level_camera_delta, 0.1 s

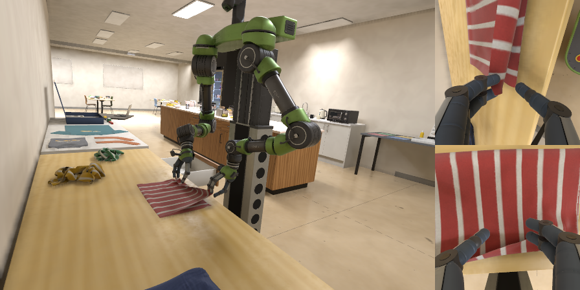R -160 423 1143, -22 97 -11, -57 -3 82, 55, tips 0 -36 146, 12 36 147, -12 36 147. L 15 451 1056, -59 72 -37, 60 70 39, 24, tips 0 21 146, 12 -20 147, -12 -20 147. Base. Camera 1309, 2 21 98, 100 -7 0

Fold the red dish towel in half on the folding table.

R499501502500500500503t500498500i500502500m500502500 L500500500500500500499t500500500i500500500m500500500 B500500500
